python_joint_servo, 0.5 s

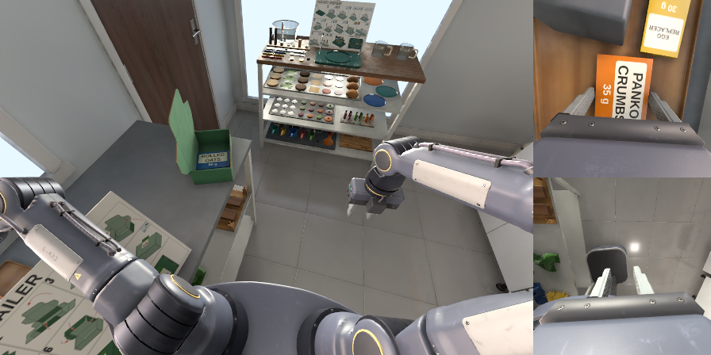R joints -5 10 5 117 -24 60 25, 364 -200 182, 0 0 -100, -1 -100 0, 40. L joints 61 54 -65 68 42 58 58, -18 749 21, -28 3 -96, 13 99 0, 99. Torso joints 578. Base. Head 8 52. Camera 46 12 705, 61 9 -79, 14 -99 0
right.servo_j([-0.090, 0.172, 0.094, 2.039, -0.422, 1.039, 0.431])
right.gripper.move(0.040)
left.servo_j([1.064, 0.934, -1.137, 1.187, 0.740, 1.013, 1.020])
left.gripper.move(0.099)
torso.move(0.578)
base.move(0.000, 0.000, 0.000)
head.move(0.141, 0.906)

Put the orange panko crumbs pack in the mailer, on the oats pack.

left.servo_j([1.064, 0.932, -1.136, 1.188, 0.741, 1.014, 1.019])
left.gripper.move(0.092)
head.move(0.140, 0.905)
